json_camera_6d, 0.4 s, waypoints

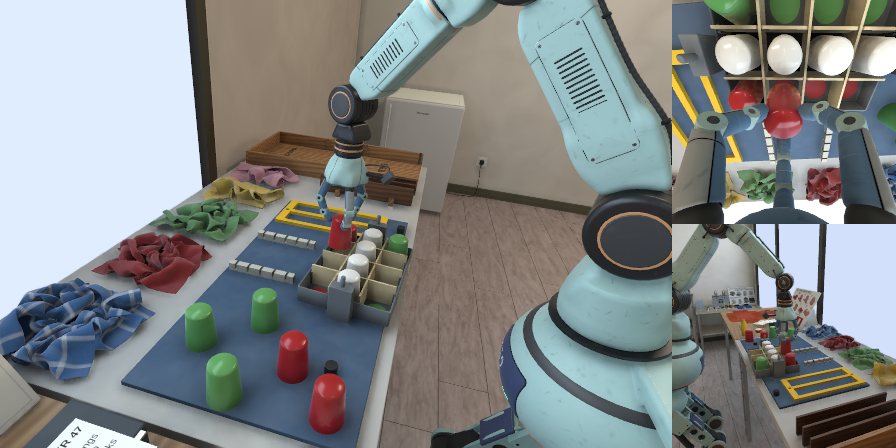R 14 -12 867, -8 88 47, -75 26 -61, 38, tips 0 -28 146, 23 13 146, -24 13 146. Base. Camera 1331, 8 -88 -47
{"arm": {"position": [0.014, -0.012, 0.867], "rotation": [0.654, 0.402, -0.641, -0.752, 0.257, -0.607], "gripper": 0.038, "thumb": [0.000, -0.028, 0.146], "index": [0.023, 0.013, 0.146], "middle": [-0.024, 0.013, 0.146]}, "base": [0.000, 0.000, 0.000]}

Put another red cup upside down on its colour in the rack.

{"arm": {"position": [0.010, 0.024, 0.885], "rotation": [0.654, 0.402, -0.641, -0.752, 0.258, -0.606], "gripper": 0.023, "thumb": [0.000, -0.020, 0.144], "index": [0.014, 0.007, 0.142], "middle": [-0.014, 0.007, 0.142]}, "base": [0.000, 0.000, 0.000]}
